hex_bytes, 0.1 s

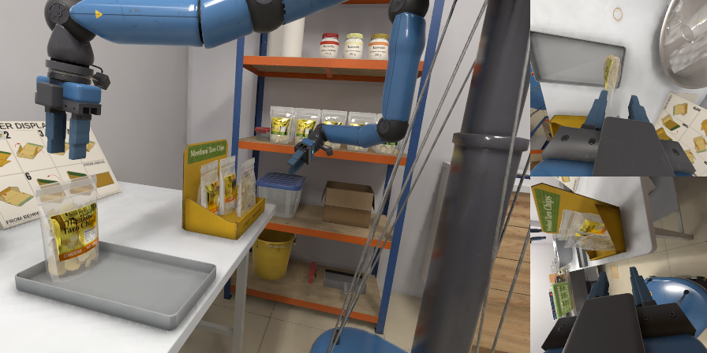R 119 189 1114, -58 60 -56, 16 75 64, 40. L -361 91 539, -13 99 3, -95 -13 27, 40. Base. Camera 1092, 2 21 98, 100 -8 0

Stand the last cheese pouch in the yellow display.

800800800800800800930800800800800800800936800800800
